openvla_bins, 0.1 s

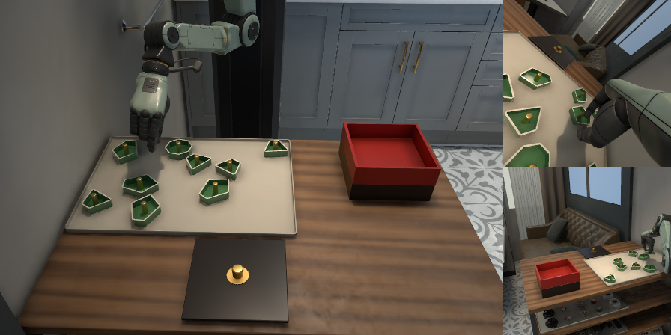R -244 -64 1061, -15 85 51, -6 51 -86, 12, tips 20 34 149, 21 77 150, 8 53 89, -14 49 80. Camera 707, 0 -79 -62

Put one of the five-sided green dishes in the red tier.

113 124 138 131 128 129 23 128 126 129 128 130 129 128 128 129 128 128 128
